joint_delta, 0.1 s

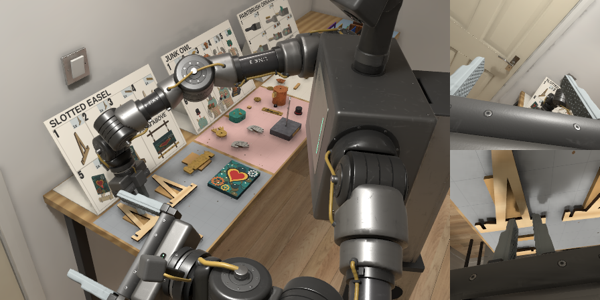R joints 85 -13 -133 35 -67 53 -16, 558 -29 896, -38 15 -91, -36 -93 0, 22. L joints 3 63 54 129 -65 4 -58, 463 457 1326, 90 -42 -7, -35 -83 43, 110. Torso joints 806. Base. Camera 276 853 1791, 6 -79 -61, -100 -9 3

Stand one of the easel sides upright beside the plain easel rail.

R481500507495508482506500 L500500501500500500499500 B500500500
